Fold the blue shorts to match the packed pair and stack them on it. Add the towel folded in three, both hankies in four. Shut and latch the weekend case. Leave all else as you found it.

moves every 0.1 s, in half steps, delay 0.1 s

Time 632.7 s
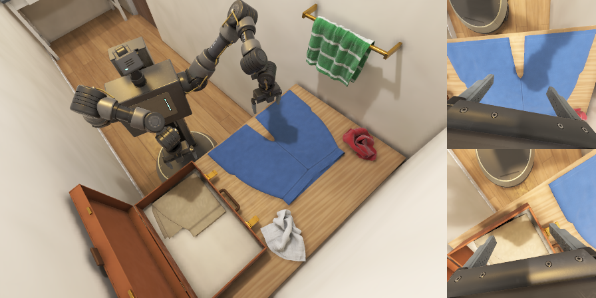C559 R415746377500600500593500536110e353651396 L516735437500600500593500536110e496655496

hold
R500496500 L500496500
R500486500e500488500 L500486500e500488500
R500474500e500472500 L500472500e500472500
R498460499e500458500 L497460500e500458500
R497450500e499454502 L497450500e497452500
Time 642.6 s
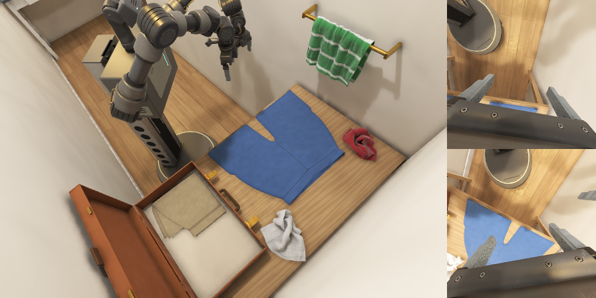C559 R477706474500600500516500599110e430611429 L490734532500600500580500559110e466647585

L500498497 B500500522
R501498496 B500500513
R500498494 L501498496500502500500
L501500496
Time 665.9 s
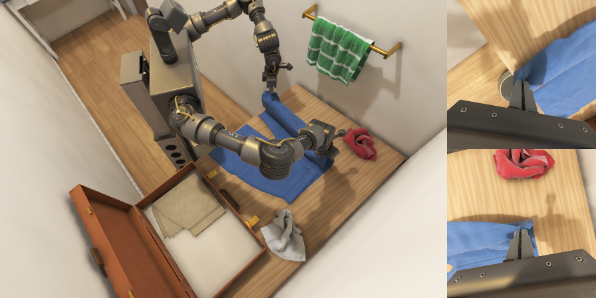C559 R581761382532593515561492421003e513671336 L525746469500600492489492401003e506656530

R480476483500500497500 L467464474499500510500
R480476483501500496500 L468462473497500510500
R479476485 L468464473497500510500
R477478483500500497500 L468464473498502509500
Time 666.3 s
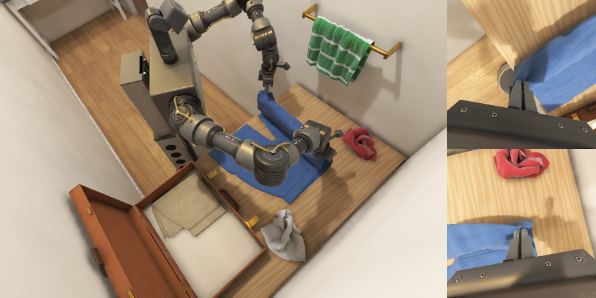C559 R576756378535592515561490421003e509669331 L518738463492599490489490401003e505653527

R479478482498502496500 L465466473499500510500
R479480482 L465468473498500512500
R477482481498500496500 L464472472498500512500
R476484482 L462476470497502510500
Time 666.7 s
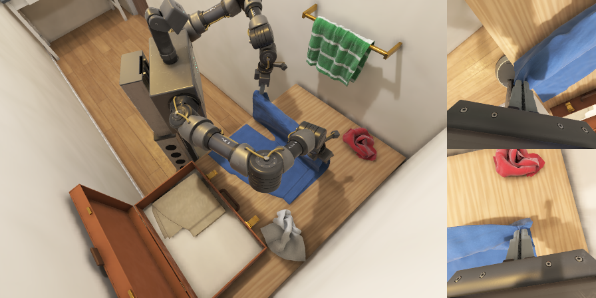C559 R572751374537592515560488421003e504668325 L511731458486598489490488401003e504649524

R476488482498500496500 L462480470497500510500
R480488483e475494476 L467484474498500509500
R485492487500500497500e482492484 L474490481499500507500
R489494491 L480492486500502506500
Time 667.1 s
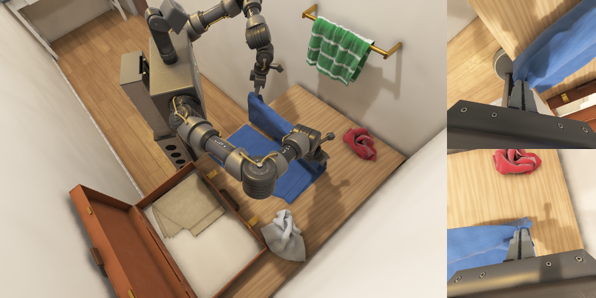C559 R567749371539591514560487421003e499667321 L505728452480597488490486401003e504649521

L490496494499500504500
hold
R500500500
hold
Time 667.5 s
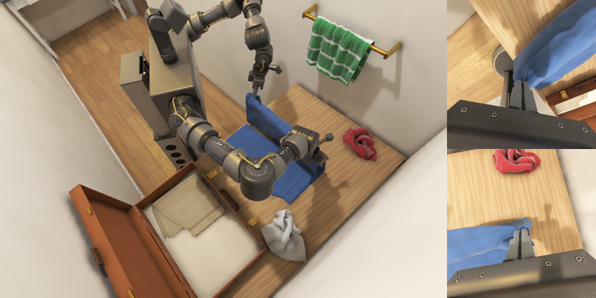C559 R566748370540591514560486421003e497666319 L503727451478597488491486401003e504649520

hold
hold
R500500503
R503500505 L500500503 B500500498
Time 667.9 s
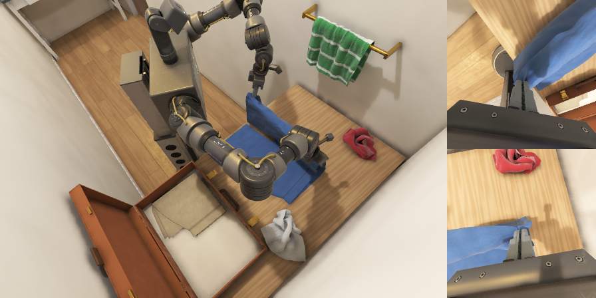C559 R566749370540591514560486421003e497666319 L503727451478597488491485402003e504649520

B499500497
R503498505 L500498506 B499500494
R505498507 L500498506500498500500 B499500493
R508498509500498497500 L502498507 B499500490
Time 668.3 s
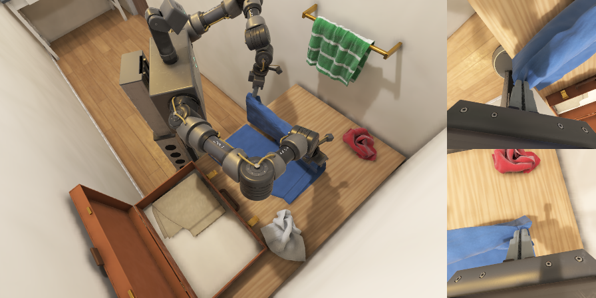C559 R566749369540591514559486420003e497666319 L503727451477597488490485402003e504649519

R511500515 L504500508500498500500 B498500489
R513500519500496500500 L504500511500498500500 B498500487
R515498523500496500500 L503500515500496500500 B497500487
R519498527500494500500 L504500520500494500500e497494519 B497500485
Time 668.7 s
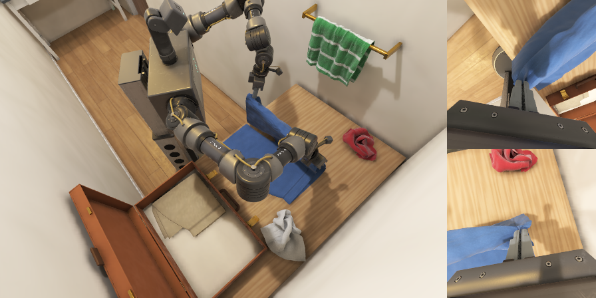C559 R565749368540591513558486420003e495666318 L503727449478597488488485402003e505649518

R521498531500494500500 L506498521500494500500 B497500484
R523498535500494500500 L506498521500494500500 B497500482
R524500536498494499500 L506500521500494500500 B497500481
R527500539498494499500 L506500524500494500500 B496500479
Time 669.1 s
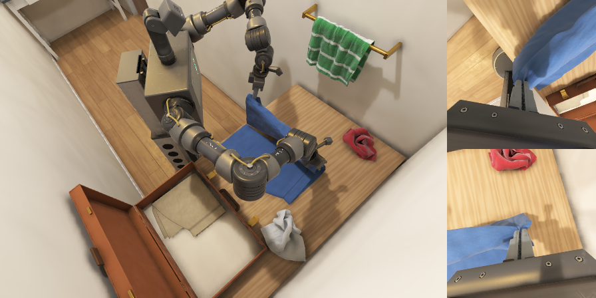C559 R564748366540591513557487419003e492665319 L503727449478597488488486402003e507648517

R529500540498494499500 L506498526500494500500 B496500478
R529498543500492500500 L507498529500492500500 B496500478
R532498548500492500500 L505500531500492500500 B496500477
R534500553500490500500 L508500531502490501500 B496500476
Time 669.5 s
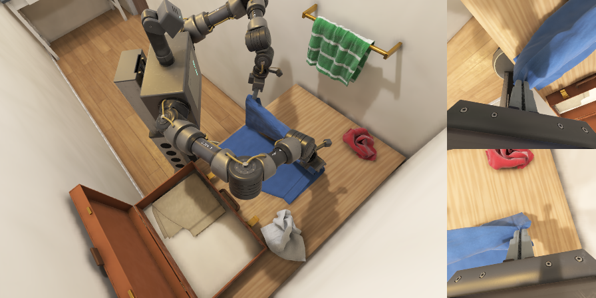C559 R563748364540591513557486419003e489665320 L503727448478597489487486402003e510649516

R534500553500490500500 L510500532502490501500 B496500475
R536500554501490498500 L508498533500490500500 B496500474
R537498555500492497500 L507500535500492500500 B495500474
R539498556498490499500 L507498535500490500500 B495500474
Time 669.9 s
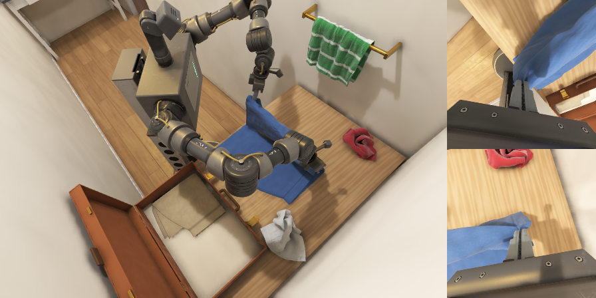C559 R563749363540591513556487418003e486665322 L503727447478597489486486402003e513649516

R539498559498490499500e538496551 L509500536500490500500 B495500474
R539500559500490500500e538494554 L510498537500490500500 B496500474
R539500559500490500500 L510500537499490502500 B496500475
R542498559500490500500 L509500536499490502500 B496500474
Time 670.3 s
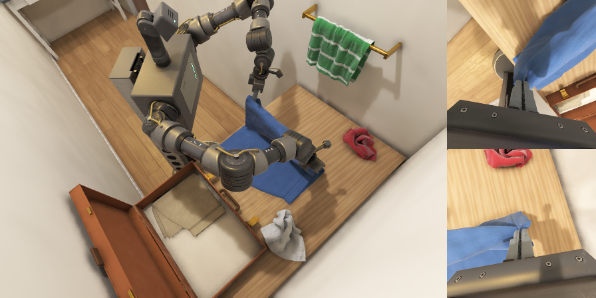C559 R562749363540591512556486418003e483665326 L503727446478597489486486402003e516650515

R539500559498490499500 L509500536500490500500 B495500475
R537498558500490497500 L509498536500490500500 B495500475
R536498557500490497500 L507498535500490500500 B496500476
R537498555500490500500 L507500535500490500500 B496500476
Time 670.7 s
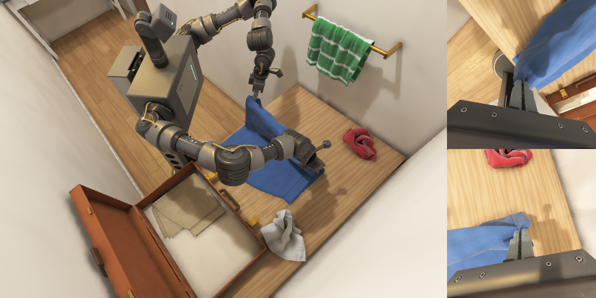C559 R563749363541590512556486418003e480666331 L503727446477597489486485402003e519651516

R537500555500490500500 L508500533502490501500 B496500477
R537500552500490500500 L508500533502490501500 B496500478
R534498553498492499500 L506498534500492500500 B497500479
R533498551498492499500 L507498532500492500500 B497500480
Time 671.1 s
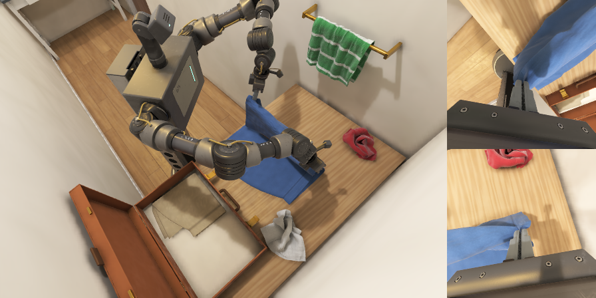C559 R563749363540591513556487418003e478667337 L503727447477597489487486402003e521652516

R531500550498492499500 L507500532500492500500 B496500481
R529500546501492498500 L507500529500492500500 B496500483
R528500542501492498500 L504500527500492500500 B497500484
R526498540500494500500 L502498525500492500500 B498500485
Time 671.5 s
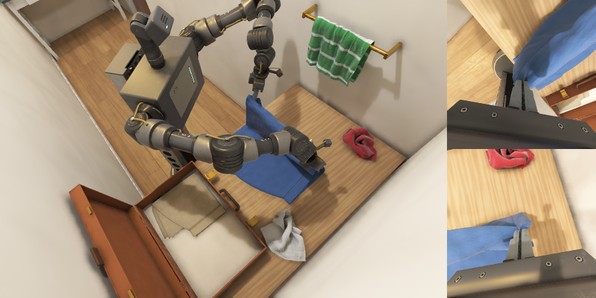C559 R563749364540591513557486419003e476669343 L503727447478597489487486402003e523653516

R526498538498494499500 L503500524500494500500e495496527 B498500487
R523500535498494499500 L505500522500494500500 B498500489
R518500531498494499500 L503500521500494500500 B498500490
R515500529500496500500 L501498517 B499500492
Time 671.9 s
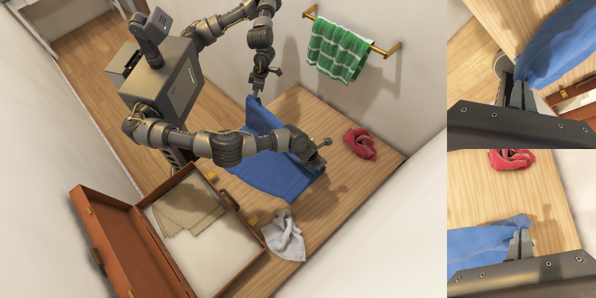C559 R564749366540590513557486419003e475671349 L503727448478597489488486402003e524652517

R513498524500496500500 L501498514500496500500 B499500493
R512500520500496500500 L502498513 B499500495
R510500516 L501500511
R508498515500498500500 L499498510499498502500
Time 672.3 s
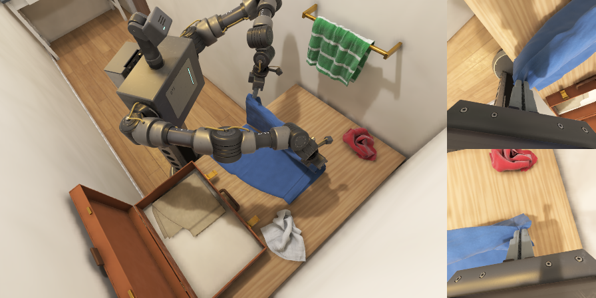C559 R565749367540591514558486420003e475672353 L503727449478597489488486402003e525653518

R507498511 L499500507
R505500510498498499500 L499500507502498501500
hold
hold
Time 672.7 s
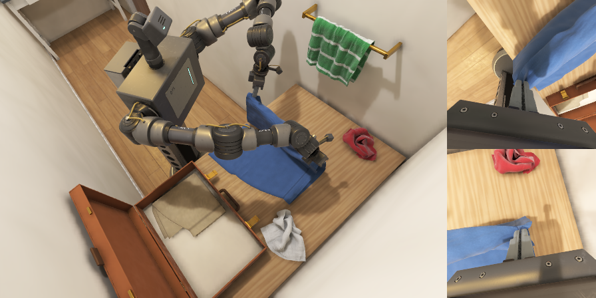C559 R566749370540591514559486421003e476673356 L503727451478597488490486402003e524653520

hold
hold
hold
hold
